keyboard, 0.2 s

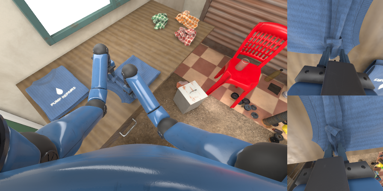R -68 700 387, 0 100 0, 64 0 77, 20. L -228 700 527, 0 100 0, -64 0 -77, 34. Base. Camera 1539, 0 88 47, 100 0 0

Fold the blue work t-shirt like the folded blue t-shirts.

R> a2 s1 z14 L> a1 s2 x1
